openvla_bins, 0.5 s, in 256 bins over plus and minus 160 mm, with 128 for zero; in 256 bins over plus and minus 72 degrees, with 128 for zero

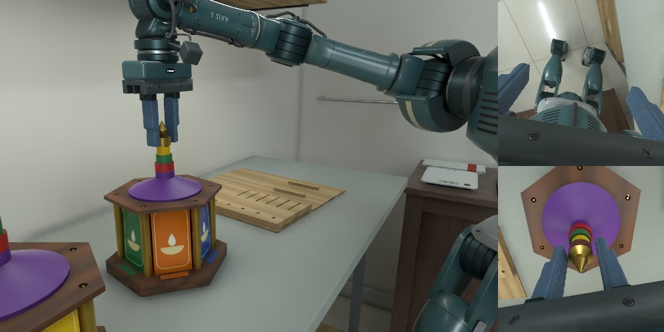R -143 -48 606, -1 96 27, -50 23 -83, 33. L 236 -204 358, -1 97 26, -48 -23 85, 110. Base. Camera 345, 1 -97 -26

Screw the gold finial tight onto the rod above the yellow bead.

128 128 128 129 38 103 61 128 128 128 128 128 128 255 128 128 128
